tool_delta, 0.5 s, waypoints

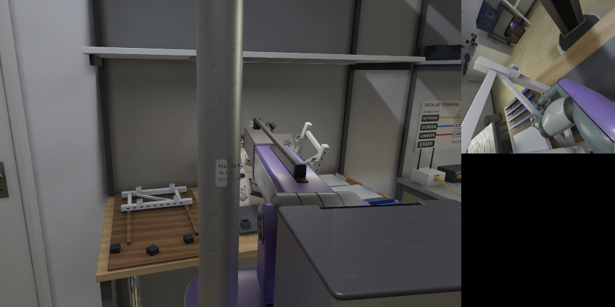R 277 332 1169, 96 17 22, 3 74 -67, 5, tips 15 40 121, 21 62 122, 5 59 123, -13 57 120, -27 58 108. Base. Camera 544, 0 25 97, 100 -1 0

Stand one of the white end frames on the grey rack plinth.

R502489539515510458495t499516493i500489497m500491496r500498499l500501500 B500500500
